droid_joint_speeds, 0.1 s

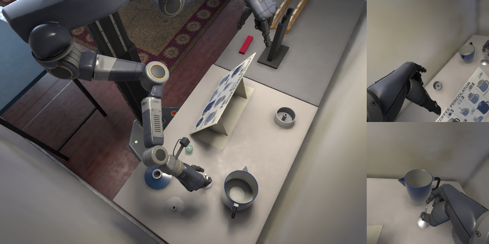R joints -52 60 97 82 -14 -65 -37, 581 -59 148, 2 50 -87, 100 -4 0, 15, tips 15 26 124, 15 68 126, 6 44 74, -10 40 66, -21 39 60. L joints 77 97 -48 111 90 -95 37, 419 299 497, 2 -2 -100, -100 -2 -2, 72, tips 15 12 123, 15 -106 124, 6 -43 74, -10 -40 66, -21 -39 60. Torso joints 654. Base. Camera 761 -195 1028, -42 22 -88, 63 77 -11

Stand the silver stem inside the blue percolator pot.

[0.01, -0.01, 0.00, -0.02, 0.01, 0.01, -0.01, 0.90, -0.001, 0.046, 0.000, -0.003, -0.059, 0.005, 0.000, 0.000, 0.000, 0.000, 0.000, 0.000, 0.000, 0.000, 0.000, 0.00, 0.00, 0.00, 0.00, 0.00, 0.00, 0.00, 0.25, 0.000, 0.000, 0.000, 0.000, 0.000, 0.000, 0.000, 0.000, 0.000, 0.000, 0.000, 0.000, 0.000, 0.000, 0.000, 0.000, 0.000, 0.000, 0.00]
